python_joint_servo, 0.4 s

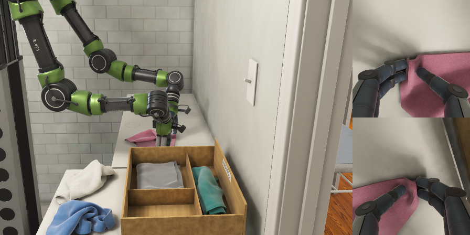R joints 7 8 84 41 -82 103, 544 -201 17, 1 3 -100, -37 -93 -3, 16, tips 0 -17 145, 12 17 146, -12 17 146. L joints -17 27 57 42 -86 85, 577 -10 17, -1 -4 -100, -31 -95 4, 16, tips 0 17 145, 12 -15 147, -12 -16 147. Torso joints 706. Base. Camera 494 -1484 602, 7 94 -32, 100 -7 1
right.servo_j([0.122, 0.148, 1.464, 0.712, -1.430, 1.790])
right.gripper.move(0.016)
right.move_thumb(0.000, -0.017, 0.145)
right.move_index(0.012, 0.017, 0.146)
right.move_middle(-0.012, 0.017, 0.146)
left.servo_j([-0.290, 0.475, 0.993, 0.736, -1.508, 1.481])
left.gripper.move(0.016)
left.move_thumb(0.000, 0.017, 0.145)
left.move_index(0.012, -0.015, 0.147)
left.move_middle(-0.012, -0.016, 0.147)
torso.move(0.706)
base.move(0.000, 0.000, 0.000)

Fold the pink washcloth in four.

right.servo_j([0.107, 0.154, 1.448, 0.708, -1.416, 1.797])
right.gripper.move(0.004)
right.move_thumb(0.000, -0.010, 0.145)
right.move_index(0.012, 0.010, 0.146)
right.move_middle(-0.012, 0.010, 0.146)
left.servo_j([-0.302, 0.475, 0.984, 0.734, -1.493, 1.485])
left.gripper.move(0.002)
left.move_thumb(0.000, 0.011, 0.145)
left.move_index(0.012, -0.007, 0.147)
left.move_middle(-0.012, -0.008, 0.147)
